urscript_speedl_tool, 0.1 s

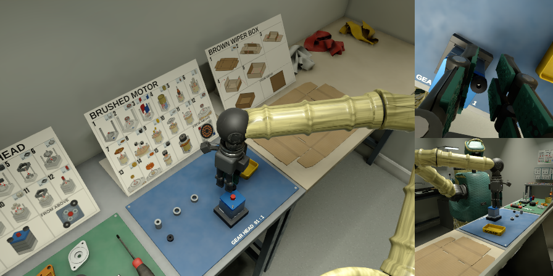R 68 775 536, -1 100 1, 57 0 82, 23. Camera 890, 1 74 67, 100 -1 0

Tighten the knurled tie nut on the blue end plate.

speedl(in_tool([0.000, 0.000, 0.000, 0.00, 0.00, 0.00]), a=5)
rq_move(202)
